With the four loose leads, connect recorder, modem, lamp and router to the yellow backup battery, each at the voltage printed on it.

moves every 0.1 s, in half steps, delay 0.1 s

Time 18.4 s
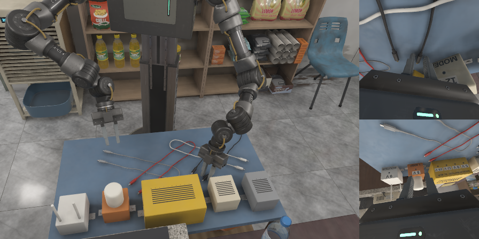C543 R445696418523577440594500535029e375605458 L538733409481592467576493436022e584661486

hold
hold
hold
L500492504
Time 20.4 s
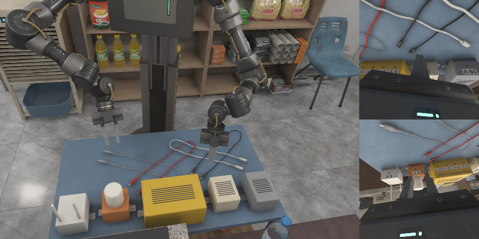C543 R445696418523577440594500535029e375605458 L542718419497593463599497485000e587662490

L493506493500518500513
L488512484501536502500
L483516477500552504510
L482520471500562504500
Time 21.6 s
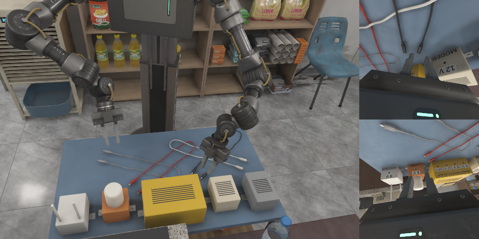C543 R445696418523577440594500535029e375605458 L537724411475593473573500431027e587657482

L500506500
L500512500500500500497
L499522503500502500500
L499528503
L501532502500504500500
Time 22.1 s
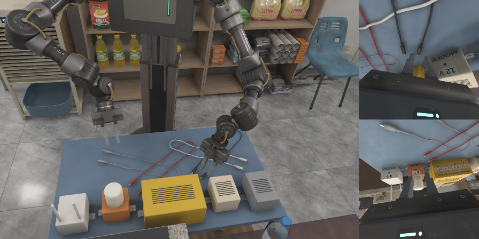C543 R445696418523577440594500535029e375605458 L537726411474593473572500431024e587657483

L500530500
L502524499
L500516500
L500506500
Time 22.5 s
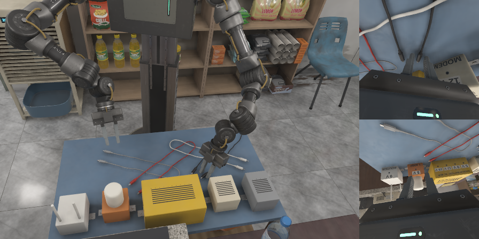C543 R445696418523577440594500535029e375605458 L537732411474593474571500430024e585659483

hold
hold
L500500500500502500476
hold
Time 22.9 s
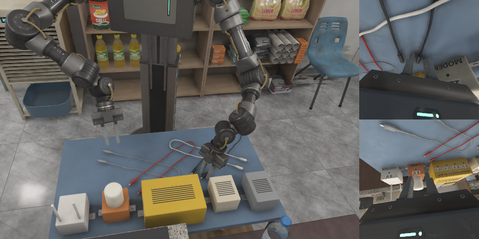C543 R445696418523577440594500535029e375605458 L537733411474593473571500430024e585659483

hold
hold
hold
hold
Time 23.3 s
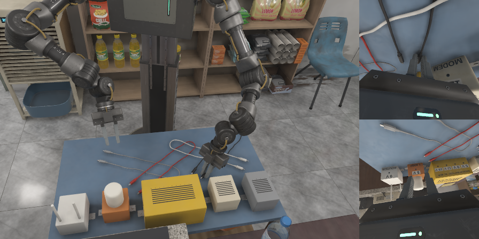C543 R445696418523577440594500535029e375605458 L537733411474593474570500429010e585659483

hold
hold
hold
L499492503
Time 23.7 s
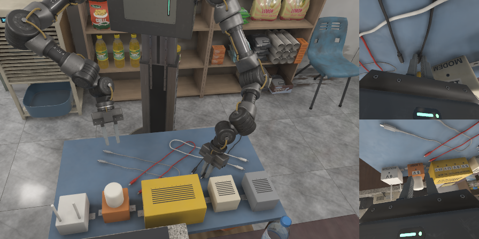C543 R445696418523577440594500535029e375605458 L537733411474593474570500429010e585659483

L498480508
L498460515
L498446523501496502500
L504436528501478502500
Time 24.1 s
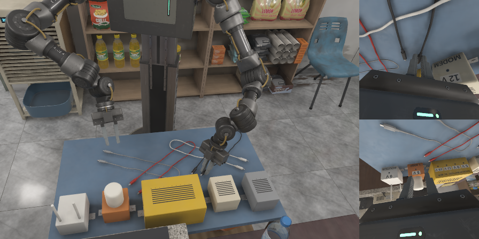C543 R445696418523577440594500535029e375605458 L536728413474593473571500429010e587658484

L510438531500456500500
L519456523500438500500
L522480517500430500500
L524500508500426500500
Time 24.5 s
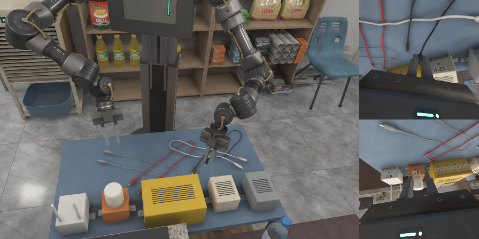C543 R445696418523577440594500535029e375605458 L539717418483593467589500454010e591658488

L527508502500424500500
L529516486500426500500
L530524472500432500500
L524526459500454500500
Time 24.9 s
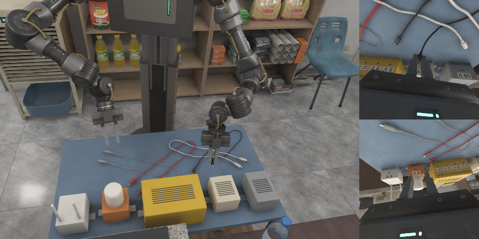C543 R445696418523577440594500535029e375605458 L544719417500593462600501503010e587662491

L519524455500476500500
L512516462
L506510472
L501504487
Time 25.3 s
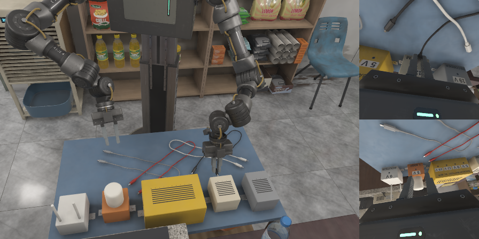C543 R445696418523577440594500535029e375605458 L548724410506593463598501519010e583663487

L500502493
hold
L500500500
hold
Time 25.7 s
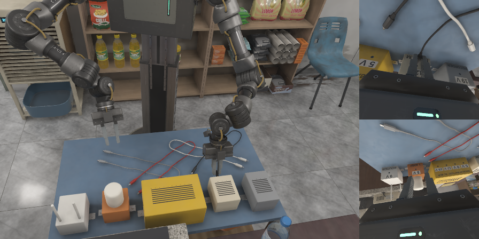C543 R445696418523577440594500535029e375605458 L548724408506593463598501519010e583662486

hold
hold
hold
hold
L500500493501500497500
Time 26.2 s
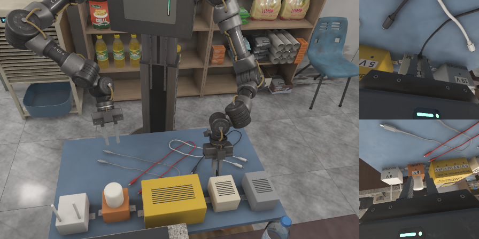C543 R445696418523577440594500535029e375605458 L548724408506593463598501518010e583662487

L501500487
L501500483
L504500483
L504500483
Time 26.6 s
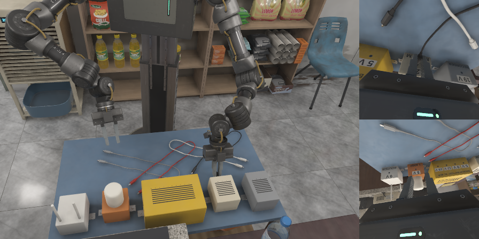C543 R445696418523577440594500535029e375605458 L548724406507593463598499518010e582662485

L504498483
L503498482
L503498479
L504500476
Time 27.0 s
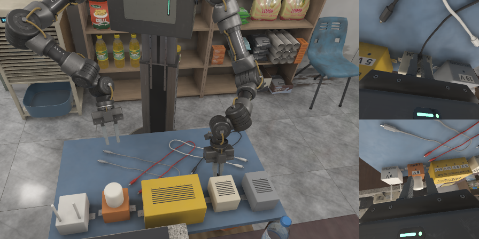C543 R445696419523576440594500535029e375605458 L549724404507593464598499518010e581661483

L505500473
hold
hold
hold
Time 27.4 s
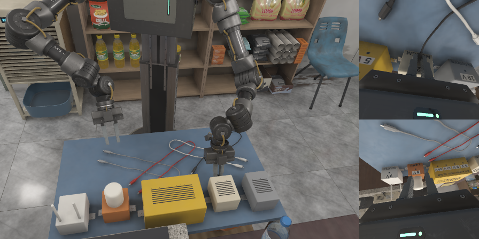C543 R445696419523576440594500535029e375605458 L549724403507593465598499518010e580660481

hold
L503498489
L501500497
L500500500
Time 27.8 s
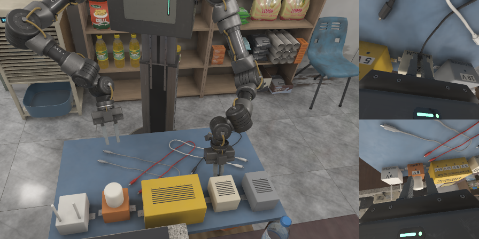C543 R445696419523577440594500535029e375605458 L549724403507593465598499518010e580661481

L499500503
hold
hold
L499500503500500500515
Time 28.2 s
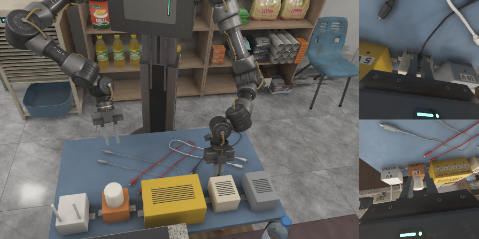C543 R445696418522577440594500535029e375605458 L549724403507593463598499519010e581661483

hold
hold
hold
L498498501
hold
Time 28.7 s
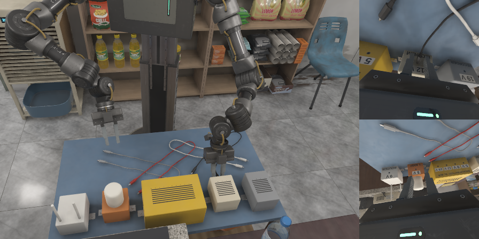C543 R445696418523577440594500535029e375605458 L549724404507593463598499519025e581661483

R491500501
R449504506507502503500 L501494506
R402508509513502506500e417498540 L498488515
R372510514518502505500e401490553 L491474534500502500500
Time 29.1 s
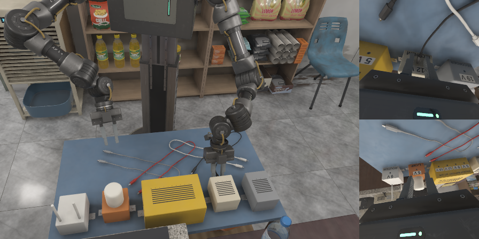C543 R442697419522578441594500535029e372605459 L549724404507593463598500519025e581661483

R364512517518502505500e406480554 L479464549500510500503
R365510514518502505500 L461460555500530500500e510502512
R371510513519504507500e421490559 L443468552500550500500e527482497
R373510511519504507500e428494562 L431488536501568502500e537466479
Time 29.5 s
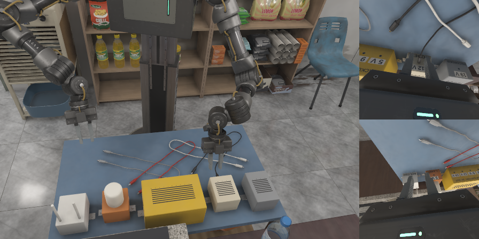C543 R416699421518585450594500533029e354601469 L545718412504593462599500510028e582663487

R372512514519502507500e438490555 L423506520503576501500e526470477
R382510511515502505500e456480542 L427524508503574501500
R404508508514502503500 L437532502501564502500
R433506509509502504500 L460534499501542502500
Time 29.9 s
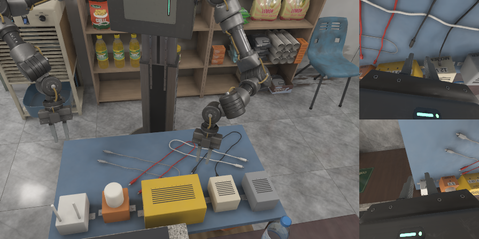C543 R392701423513591460595500532029e342599480 L531718417487593465594500465028e586658483

R460502504507502503500 L483528499498520501500
R482500502 L497518499
hold
hold
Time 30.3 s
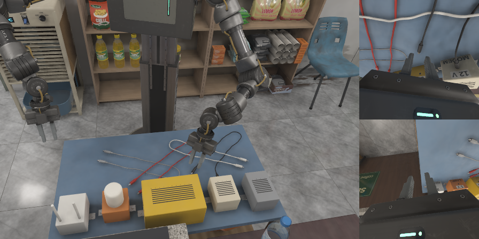C543 R382702424512593464595500531029e339598483 L526724417481593468585500448028e585659483

hold
L498504501
R500500500 L501512502500500500497
L502522503
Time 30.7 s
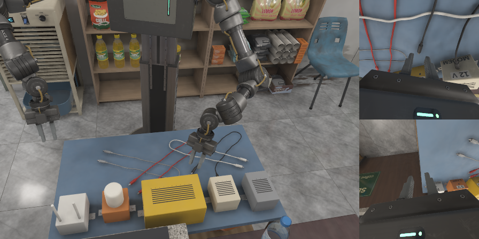C543 R382702424511593464595500531029e339598483 L526724417480593468585500448028e585659483

L502530503
L500534504
L500532504
L502524503500498500500
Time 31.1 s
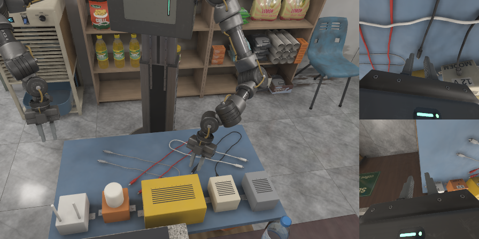C543 R382702424511593464595500531029e339598483 L526729417480593468585500448025e584660485

L501514502
L498508501500500500497
hold
L500500500
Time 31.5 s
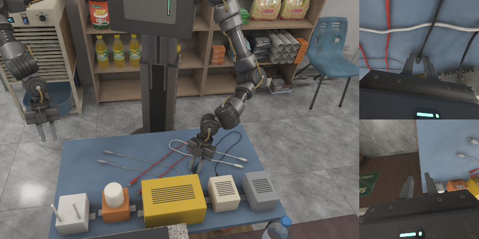C543 R382702424511593464595500531029e339598483 L526733418481593468586500448025e584661486

L500500500500500500476
hold
hold
hold
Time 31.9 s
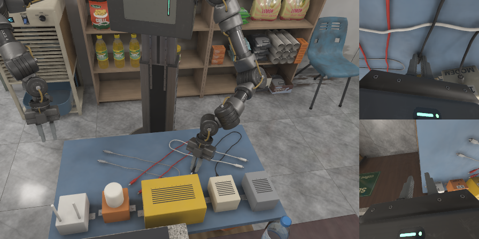C543 R382702424511593464595500531029e339598483 L526733418481593468585500448010e584661486

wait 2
L500492500
L500480500
L500458500
L494440499500496500500
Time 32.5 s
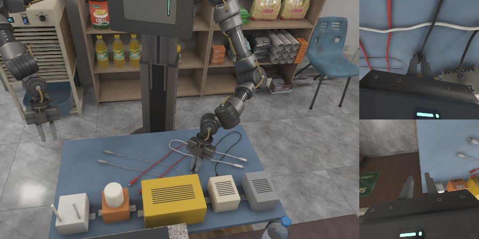C543 R382702424511593464595500531029e339598483 L526731418481593468585500448010e584661486

L474430493500484500500
L448436488502468499500
L415460480502452499500
L392486475502440499500
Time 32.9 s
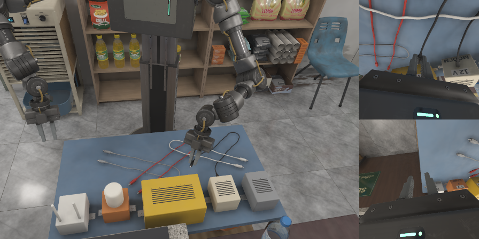C543 R382701424511593464595500531029e339598483 L522719417484593466590500457010e581660481

L384504473500434500500
L388508471500434500500
L407516461500444500500
L432522448499456498500
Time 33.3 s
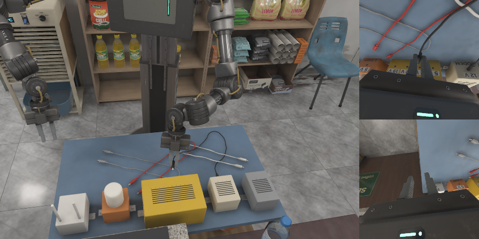C543 R382702424511593464595500530029e339598483 L501718411498593463600501497010e554665474

L467524443499474498500e460464452
L488522446498488501500
L503516460498496501500
L506512472
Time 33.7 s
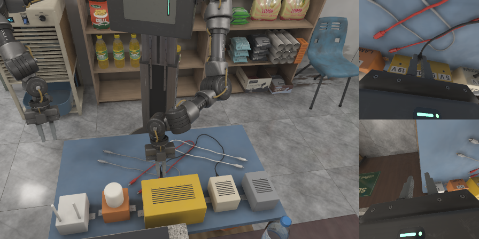C543 R382702424511593464595500530029e339598483 L492723401507593464598500518010e543659465

L505506485
hold
hold
hold
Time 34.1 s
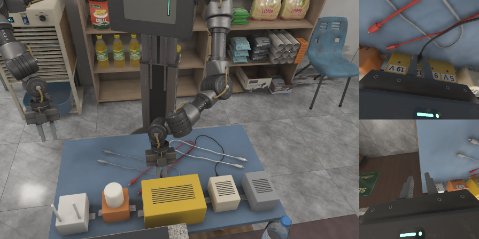C543 R382702424511593464595500531029e339598483 L493724398507593463598500518010e543657463

L500500500
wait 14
L501500494
L501500490
L502498485
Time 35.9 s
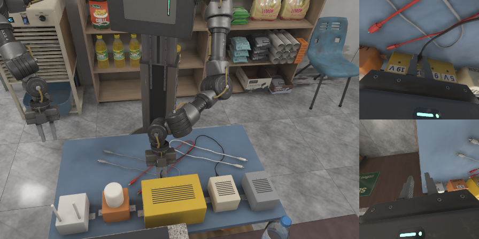C543 R382702424511593464595500531029e339598483 L493724397507593463598500518010e543657463

L502498485
L504498483
L504498483
L504498481
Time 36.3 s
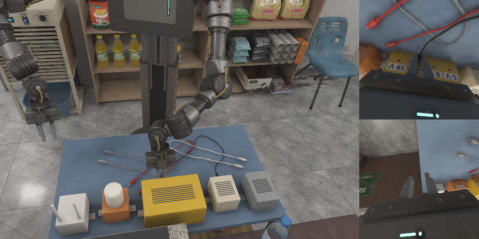C543 R382702424511593464595500531029e339598483 L493724395507593464598500518010e542656461

L503498479
L504498476
L505500473
hold
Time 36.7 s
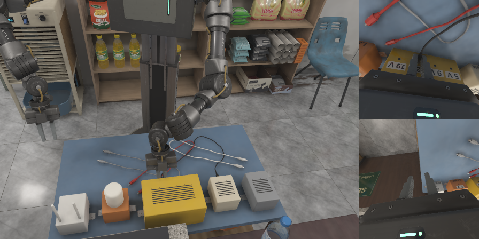C543 R382701425511593464595500531029e339598483 L493724393507593465598500518010e541654460

hold
hold
hold
L501500487
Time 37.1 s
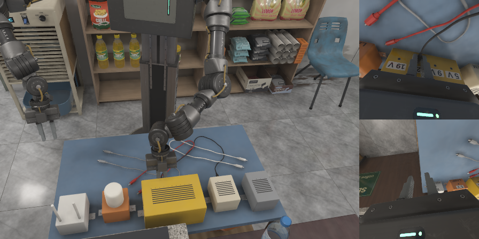C543 R382701425511593464595500531029e339598483 L493724393507594465598499518010e540654460

L501500494
L500500500
L499500503
L499500503498500501500
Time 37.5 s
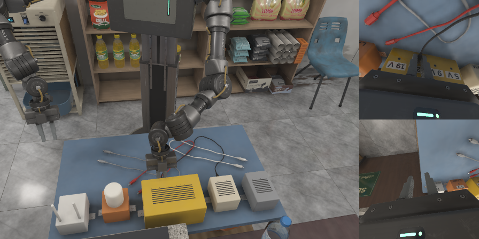C543 R382702424511593464595500531029e339598483 L493724393507593464598500519010e541655460

hold
hold
hold
L499500503500500500515
hold
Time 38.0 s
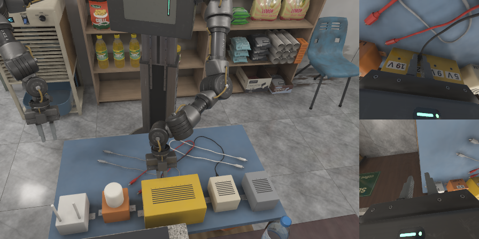C543 R382702424511593464595500531029e339598483 L493724393507593463598500519010e542655461

hold
hold
hold
L499494506
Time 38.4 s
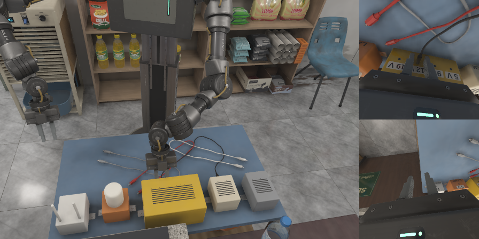C543 R382702424511593464595500531029e339598483 L493724394507593463598500519025e542655461

L497488514
L491476531502502499500
L485466545501508497503e496518519
L466460555501524490500e477516517
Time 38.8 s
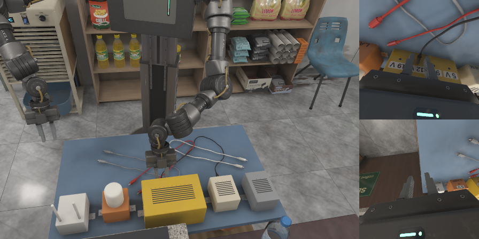C543 R382702424511593464595500531029e339598483 L493722396507593464598500518025e542657462

L447464555500542481500
L429480537500558474500
L424500515497566469500
L432516481495566470500
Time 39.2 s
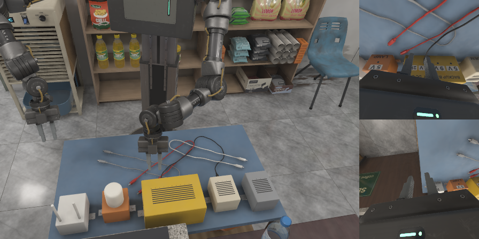C543 R382702424511593464595500531029e339598483 L484716406507592462599490494028e537659464

L447526457494558475500
L474526443496536486500
L494524445497516495500
L503516456
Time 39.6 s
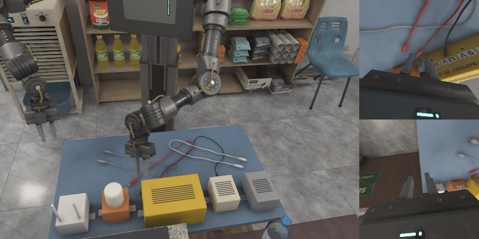C543 R382702424511593464595500530029e339598483 L473720399507589456587473459028e529649456

L506510468
L504504483
hold
L501500497
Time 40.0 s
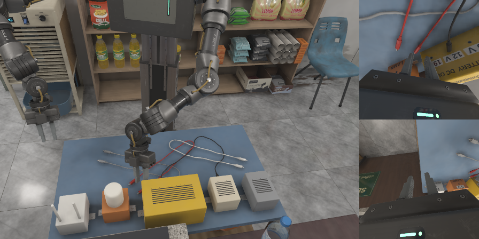C543 R382702424511593464595500531029e339598483 L474723393507589455586472458028e527646454

hold
hold
hold
L500504500498506504489
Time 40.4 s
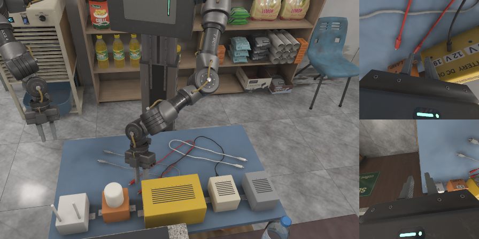C543 R382702424511593464595500531029e339598483 L474723392506589455586472458028e527646453

L503508501496510509500
L506516499493518516500
L508520497491524520500
L508526497490528522500
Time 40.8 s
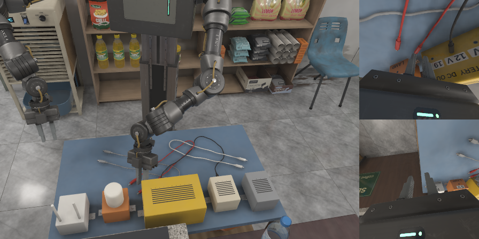C543 R382702424511593464595500531029e339598483 L474725392497588452584477451017e533647454

L503528498492526521500e560504505
L501526497493518516500e532502501
L497524495e507502503
L495518496
